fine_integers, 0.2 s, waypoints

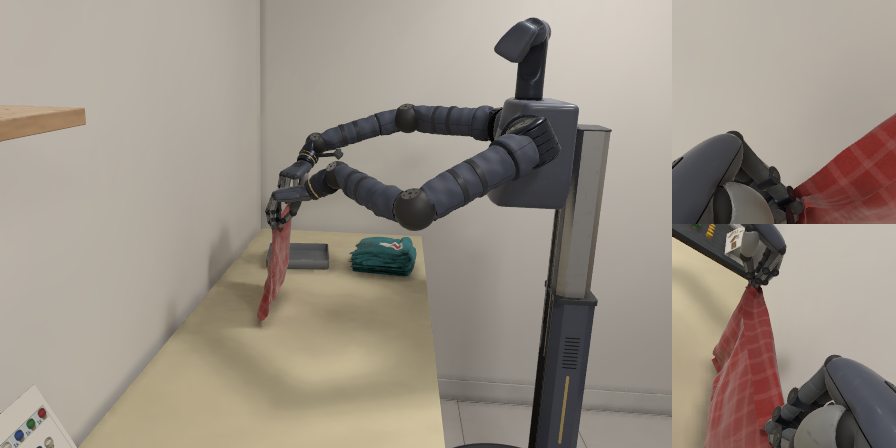R 705 -181 292, 10 19 -98, 41 88 21, 0, tips 14 42 124, 22 47 124, 4 52 126, -13 47 122, -28 49 109. L 700 104 292, 35 -2 -93, -93 5 -35, 0, tips 12 -40 123, 21 -44 123, 3 -50 126, -13 -47 122, -28 -49 110. Base. Camera 357 1784 726, 10 -96 -24, -99 -11 3
70465,-18087,29186,6695,29995,3231,0,1386,4206,12445,2159,4686,12448,355,5188,12637,-1293,4684,12193,-2794,4923,10908,70048,10418,29213,-19728,20798,-3804,0,1245,-3997,12346,2105,-4390,12338,254,-5025,12636,-1270,-4729,12197,-2793,-4872,10957,0,0,0

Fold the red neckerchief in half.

67489,-17959,26957,6331,30209,2885,47,1857,7249,10986,1928,3090,11720,473,4135,12122,-1291,4673,12190,-2786,4962,10905,67085,10492,26878,-20054,20776,-3504,0,1842,-6708,11070,1877,-3168,11740,479,-3928,12036,-1268,-4800,12193,-2785,-4868,10957,-19,0,1
